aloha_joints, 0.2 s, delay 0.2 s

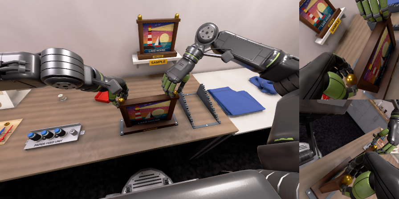R joints 101 53 -87 99 133 -85 -64, 396 -172 249, -1 0 -100, -41 91 0, 29, tips 15 25 124, 21 69 125, 4 69 125, -12 69 122, -28 71 109. L joints 119 43 -99 130 81 -64 61, 387 62 248, 0 0 -100, -84 54 0, 29, tips 15 -25 124, 21 -69 126, 4 -69 125, -13 -69 122, -27 -72 110. Torso joints 435. Base. Camera 101 -13 553, 66 -10 -74, -15 -99 0
[2.070, 0.747, -1.720, 2.267, 1.413, -1.126, 1.062, 0.30, 0.015, -0.025, 0.124, 0.021, -0.069, 0.126, 0.004, -0.069, 0.125, -0.013, -0.069, 0.122, -0.027, -0.072, 0.110, 1.771, 0.919, -1.514, 1.734, 2.316, -1.490, -1.123, 0.31, 0.015, 0.025, 0.124, 0.021, 0.069, 0.125, 0.004, 0.069, 0.125, -0.012, 0.069, 0.122, -0.028, 0.071, 0.109, 0.435, 0.000, 0.000, 0.000]

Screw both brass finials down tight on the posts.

[2.165, 0.454, -1.762, 2.220, 1.436, -1.553, 1.947, 0.20, 0.015, -0.030, 0.124, 0.021, -0.063, 0.126, 0.004, -0.064, 0.125, -0.013, -0.063, 0.122, -0.027, -0.068, 0.110, 1.758, 0.678, -1.524, 1.531, 2.354, -1.902, -1.733, 0.20, 0.015, 0.030, 0.124, 0.021, 0.064, 0.125, 0.004, 0.064, 0.125, -0.012, 0.064, 0.122, -0.028, 0.066, 0.109, 0.436, 0.000, 0.000, 0.000]
